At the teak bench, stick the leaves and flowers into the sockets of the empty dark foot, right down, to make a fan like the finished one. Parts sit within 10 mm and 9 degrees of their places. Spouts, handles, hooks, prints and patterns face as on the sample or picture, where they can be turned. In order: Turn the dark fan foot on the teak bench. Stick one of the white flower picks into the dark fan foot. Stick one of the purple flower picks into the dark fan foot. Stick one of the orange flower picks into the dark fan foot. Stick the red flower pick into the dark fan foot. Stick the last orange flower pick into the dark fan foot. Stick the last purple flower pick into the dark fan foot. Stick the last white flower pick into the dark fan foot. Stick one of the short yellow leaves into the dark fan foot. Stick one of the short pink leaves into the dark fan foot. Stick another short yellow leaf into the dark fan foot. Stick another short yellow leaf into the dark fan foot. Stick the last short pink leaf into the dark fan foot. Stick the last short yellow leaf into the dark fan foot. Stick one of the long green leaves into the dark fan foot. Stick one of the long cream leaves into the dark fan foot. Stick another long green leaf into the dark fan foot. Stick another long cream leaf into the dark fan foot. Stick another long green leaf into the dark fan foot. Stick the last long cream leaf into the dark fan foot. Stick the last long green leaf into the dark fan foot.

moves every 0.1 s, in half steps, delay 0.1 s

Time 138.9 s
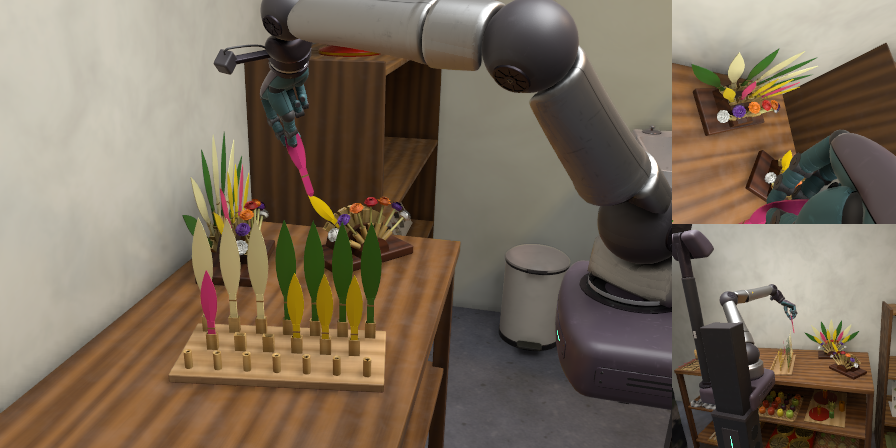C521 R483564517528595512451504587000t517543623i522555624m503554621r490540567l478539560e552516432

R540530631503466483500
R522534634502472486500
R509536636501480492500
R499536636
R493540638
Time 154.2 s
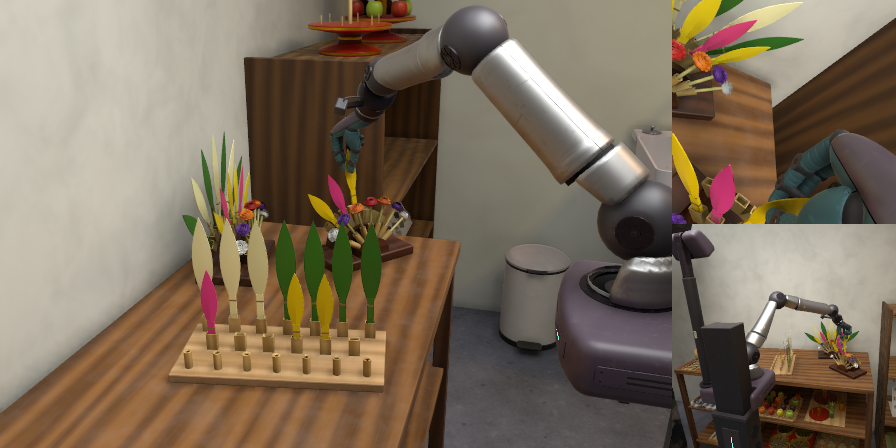C521 R506601598511599507432502573000t517543623i521556623m506554621r490540567l478539560e549524496

R508542501
R508542501
R507532503
R506520501
hold
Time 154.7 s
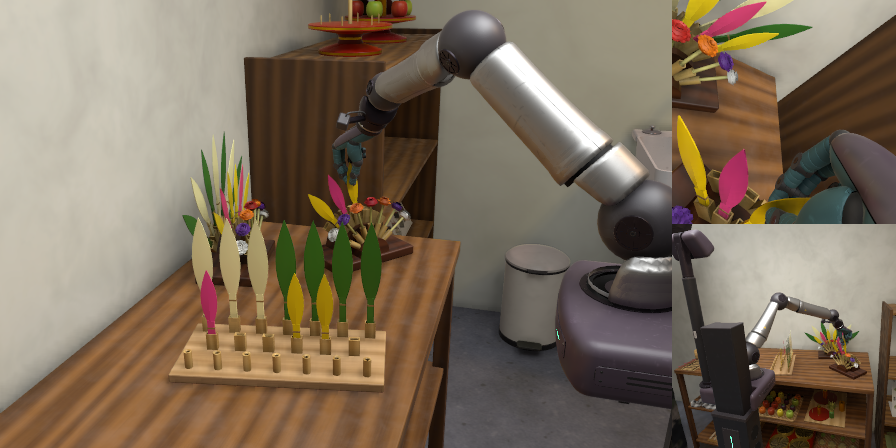C521 R507608599510599507432502573000t517543623i521556623m506554621r490540567l478539560e549526498

R503506498
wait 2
R503498498t500512495i500494498m500495498
R500490497t500501500i500499500m500499500
R498470494t500498500i500502500m500502500
R495448489500502500500t500496500i499504500m500504500e497488478
R491416477501506502500t499491500i500507501m500508501e495478459
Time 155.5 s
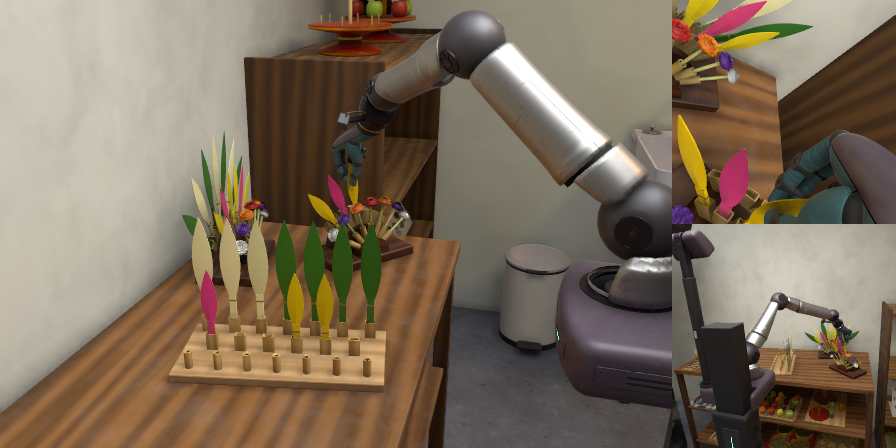C521 R507607599511599507432502573000t518541624i521557624m506555621r490540567l478539560e549525498

R485398459501510502500t498490501i501508502m500508503
R482392434500516503500i502503501m500505503
R480396411500522503500t499496500
R480414389498526504500t499498500i502500500m501501501
R480432376500530503500
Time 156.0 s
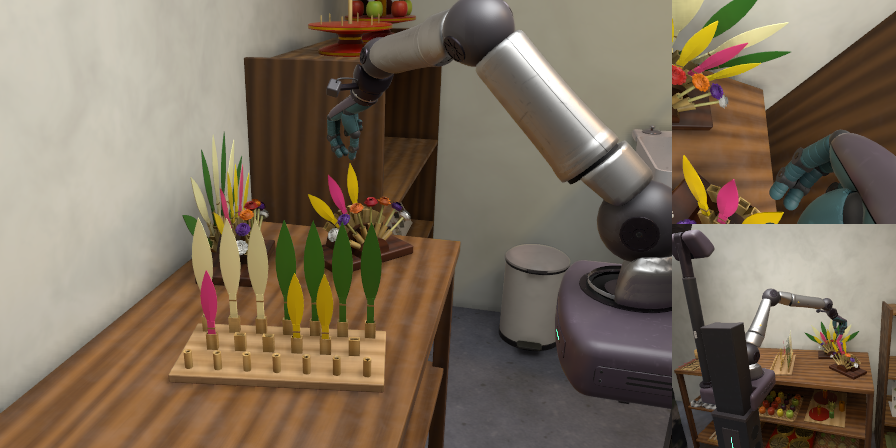C521 R504588589510599506438501578019t516530624i523564625m506564624r490540567l478539560e549518485

R482454365498530504500e498476366
R483470360500530503500
R485484356498530504500
R485492356499530506500
R487502354499530506500
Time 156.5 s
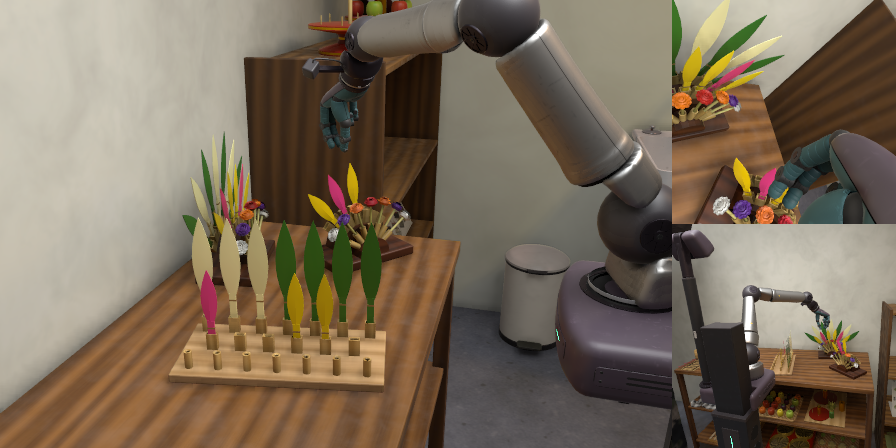C521 R500578562507600504456500590020t515529624i524565625m507564625r490540567l478539560e549513458

R488508356500530503500e505524369
R488512356500532503500e503536370
R488516356500532503500e505544373
R488520356498530504500e510548380
R489526358498530504500
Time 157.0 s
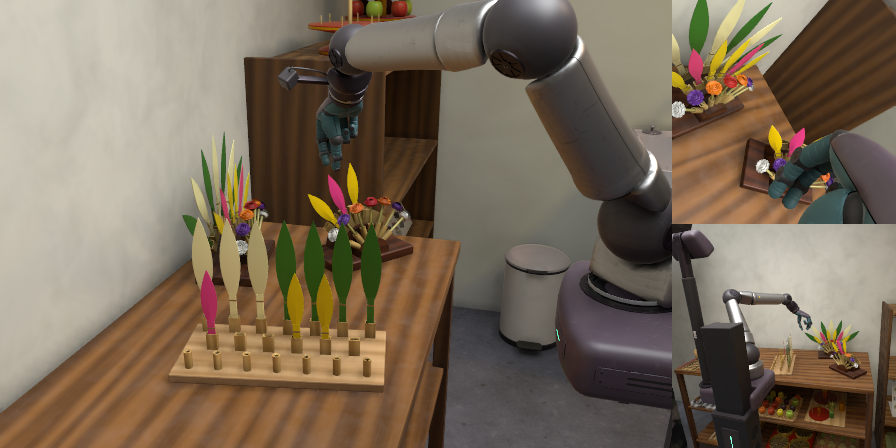C521 R496580532504600502477499597020t515529624i524565625m507564625r490540567l478539560e551517431

R487536362498530504500
R488548366498530504500
R489566375498530504500
R493580387498528504500
R495594410500522503500
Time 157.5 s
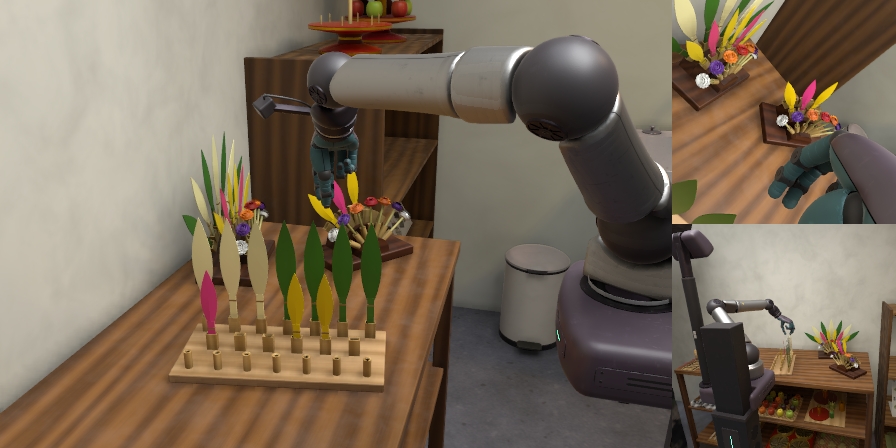C521 R493588503501600501498499600020t515529624i524565625m507564625r490540567l478539560e555529409

R496598436498516501500
R499588464
R500566483e488538484
R502538496e491524491
R504518499e495514493
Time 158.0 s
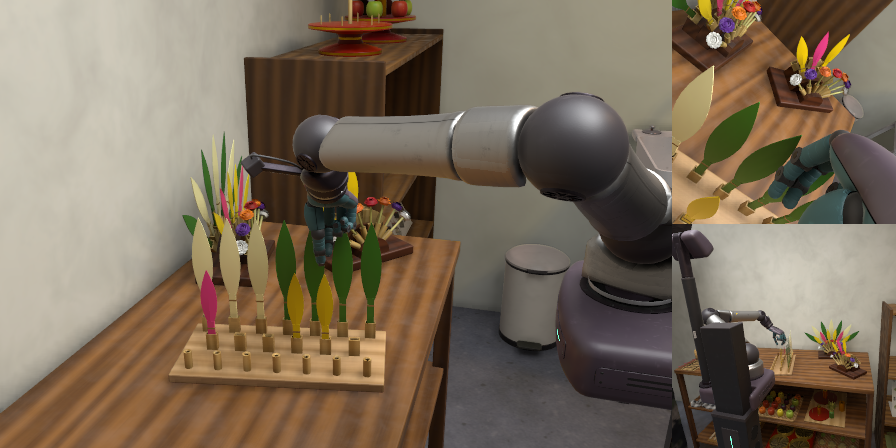C521 R492606490500600500509500600020t515529624i524565625m507564625r490540567l478539560e554540400

Re499504498
hold
hold
R501498502
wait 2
R502498503
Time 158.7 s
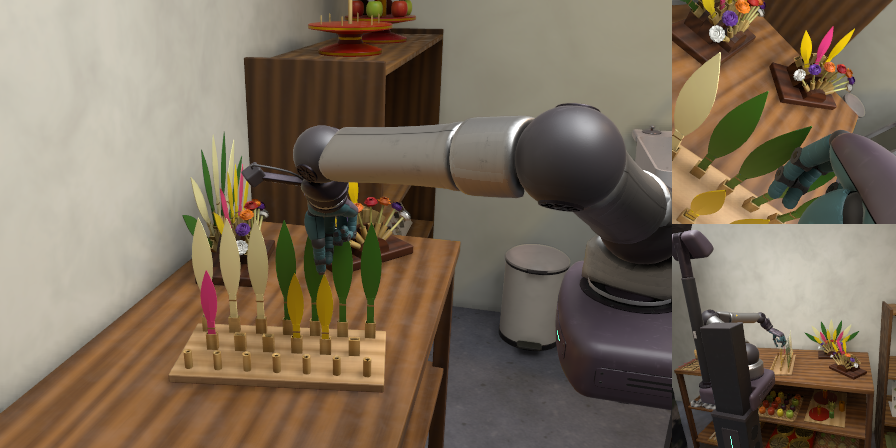C521 R492609489500600500509500600020t515529624i524565625m507564625r490540567l478539560e553542399

R503498505
hold
R502500503
hold
hold
R503520500501502502500
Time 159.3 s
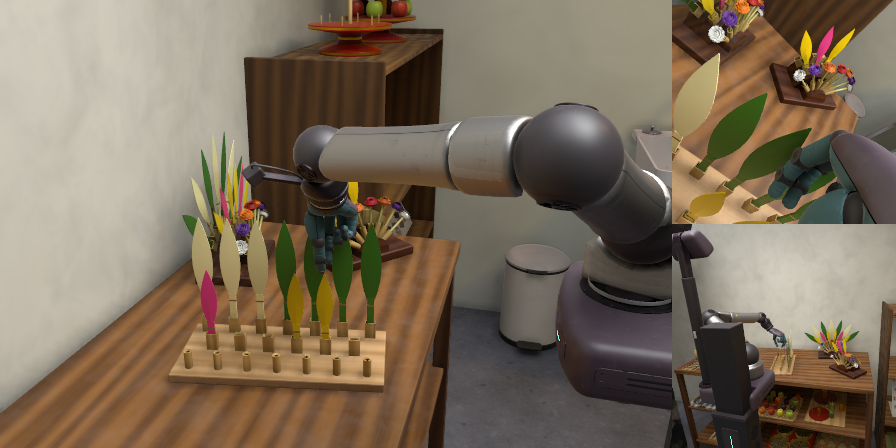C521 R492609490500600500509500600020t515529624i524565625m507564625r490540567l478539560e553542399

R503542500
R504564499
R503572500
R503566500
R503552500
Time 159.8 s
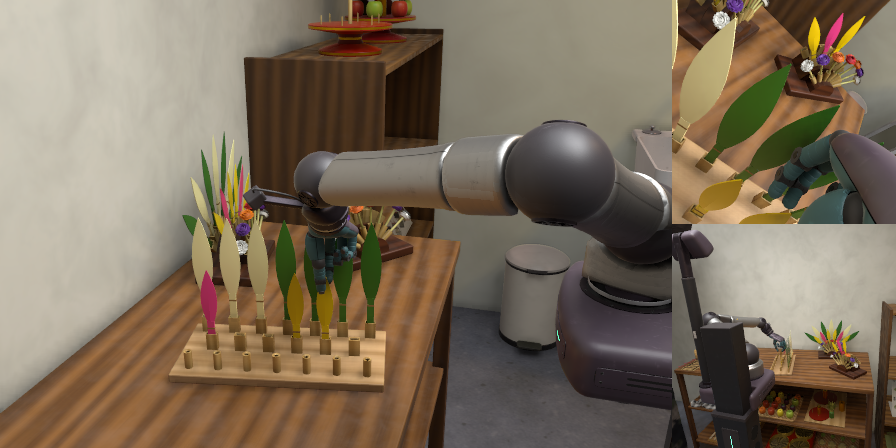C521 R492619490500600500510500599020t515529624i524565625m507564625r490540567l478539560e551546398

R504530502
hold
hold
hold
hold
Rt501513499i498492499m498491497
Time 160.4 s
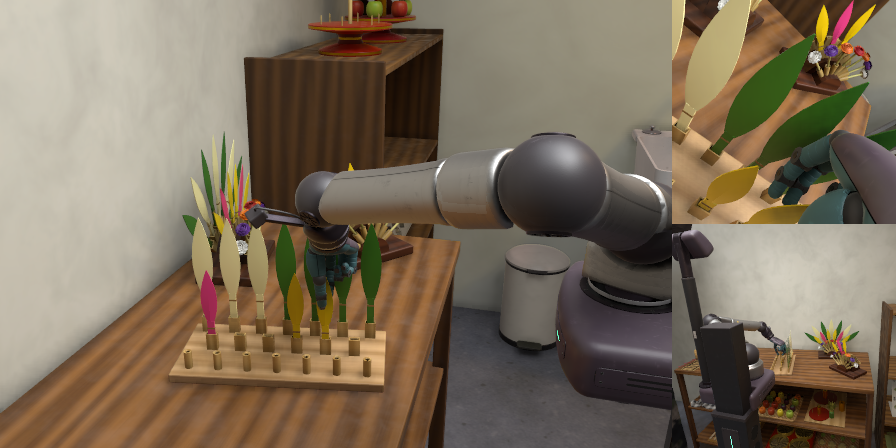C521 R492624490500600501510500599020t515529624i524565625m507564625r490540567l478539560e550549398

hold
Rt502514498i498492498m498491497
Rt501509498i498491497m500492497
Rt502510497i499491497m500492497
Rt502515494i499491496m500491495
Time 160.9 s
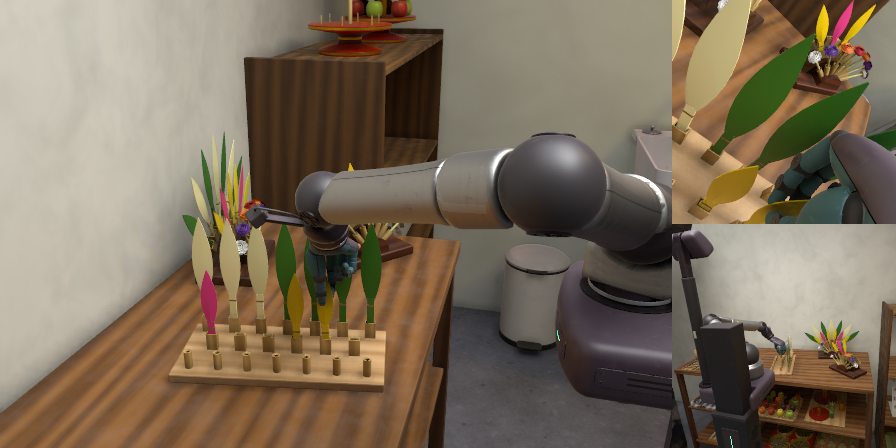C521 R492624490500600500510500599000t516541624i521554623m504554622r490540567l478539560e550549398

Rt503521491i499490495m500491494
Rt503523489m501491494
Rt503524488
hold
hold
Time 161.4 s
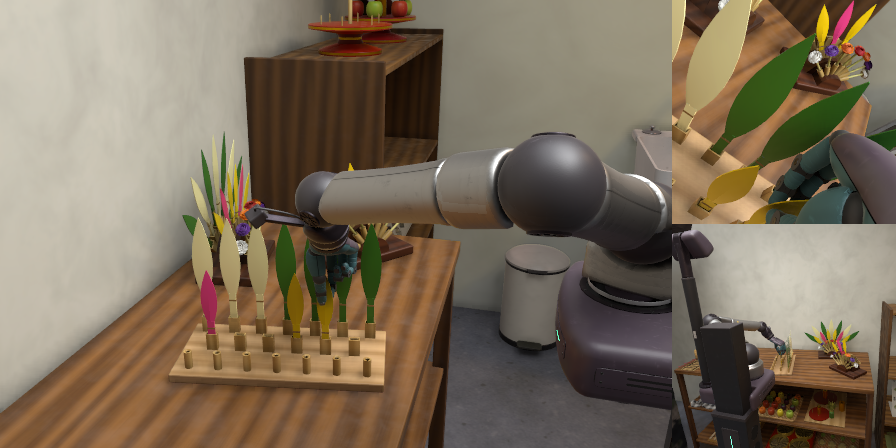C521 R492624490500600500510500599000t517542623i521555623m504554621r490540567l478539560e550549398

R501482502
R501462502
R501432502
R504408502
R503382505e525456507
R505366507e525452511
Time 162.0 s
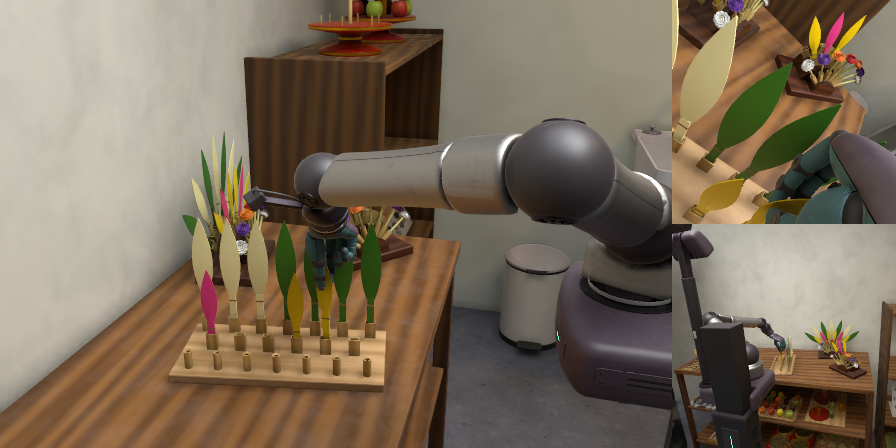C521 R492616490499600500510500599000t517543623i521556623m504553621r490540567l478539560e552544399

R505358514e523448518
R508354521e519446526
R510356535
R511358543
R516364557
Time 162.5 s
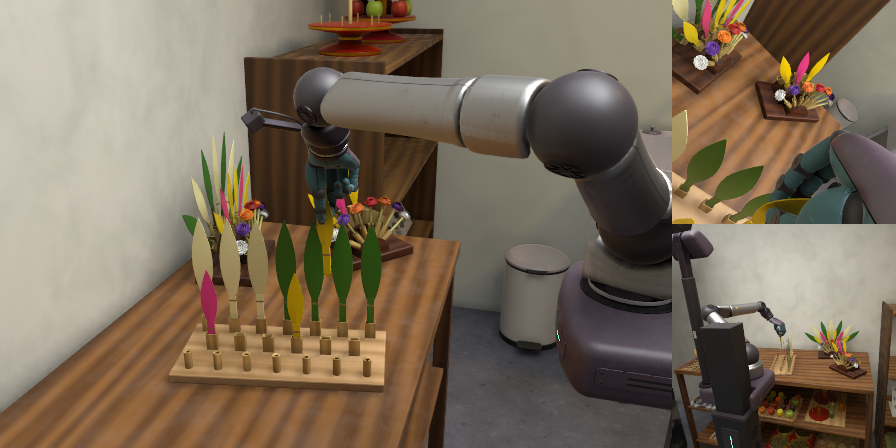C521 R493587493499600500510500599000t517543623i521556623m504553621r490540567l478539560e557533403

R519370568500498500500
R523380584498494501500
R527392596500488503500
R533408612498482504500
R536422622499476506500e512440585
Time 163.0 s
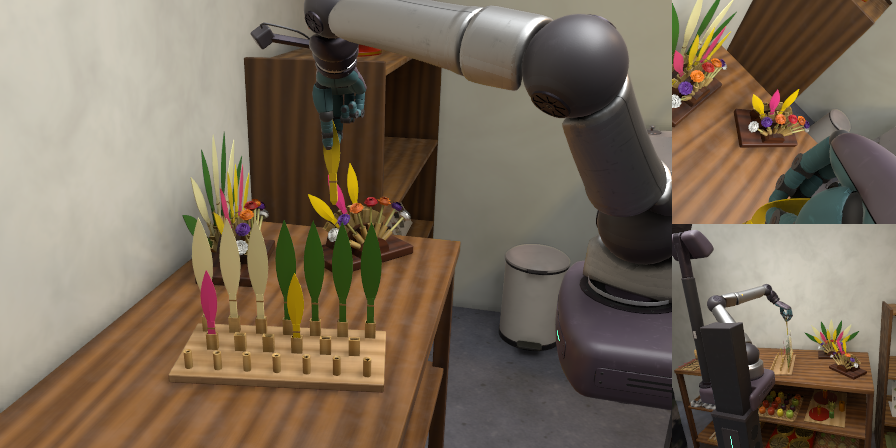C521 R496561507499600500507500600000t517543623i521556623m504553621r490540567l478539560e557521415

R539436630497472507500e515442593
R539446634497470507500
R539458637499470508500
R540470641500472507500
R541482643500472507500
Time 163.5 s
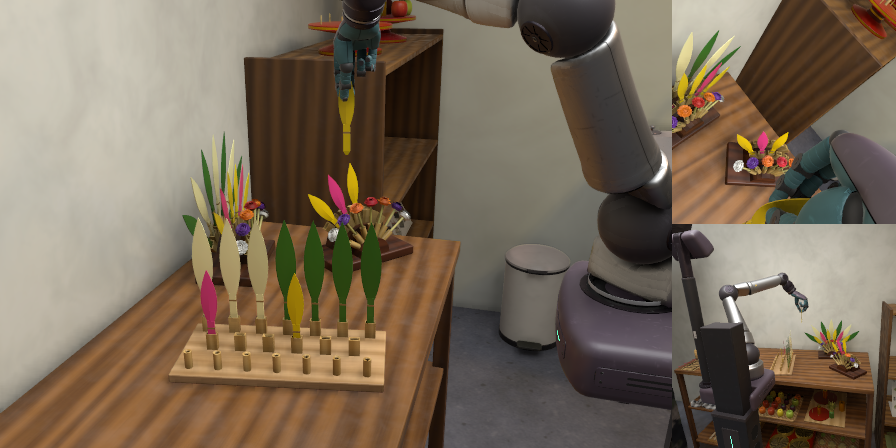C521 R503547533496600497488502599000t517543623i521556623m504553621r490540567l478539560e560509435

R541494643500472507500
R541508643499470508500e496490618
R540522641499470508500
R538534640499470508500
R537546638497470507500
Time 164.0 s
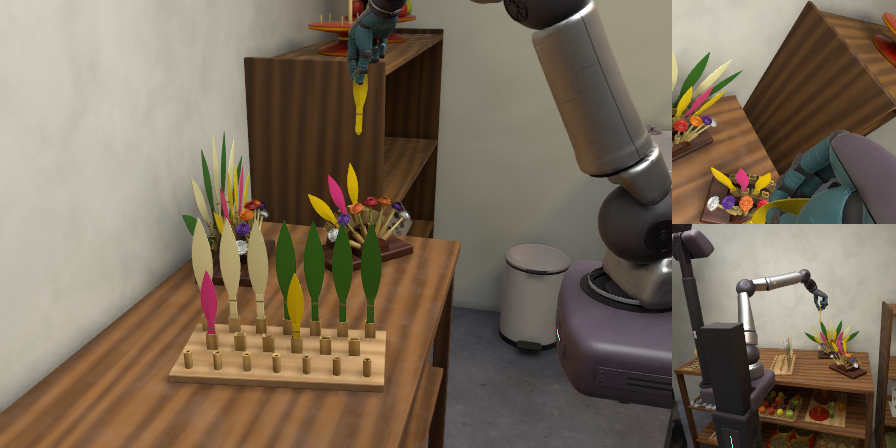C521 R510546563492600495468502595000t517543623i521556623m504553621r490540567l478539560e561505459

R537558634497472507500
R534568630497472507500
R531580623499472508500e497550633
R527592616499470508500e500558630
R522606603499472508500e504564623
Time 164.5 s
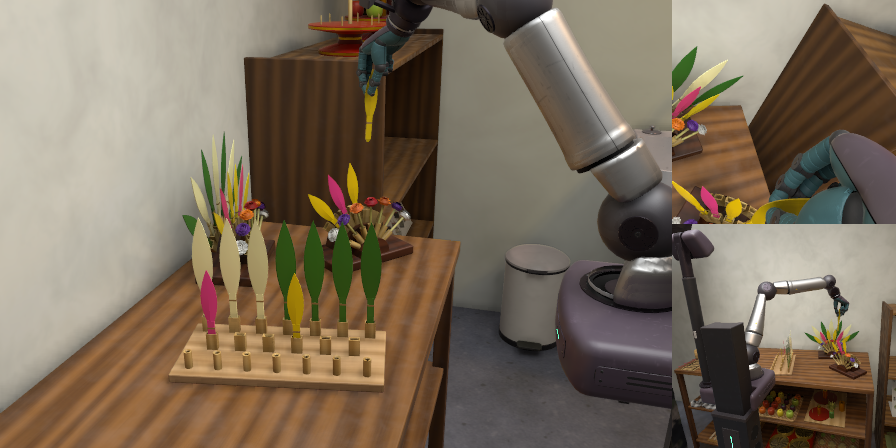C521 R517558590490599492449502586000t517543623i521556623m504553621r490540567l478539560e560511487

R516618587499474508500e506564611
R509622560497478507500
R502620538499484506500
R497598517500490503500
R496572505
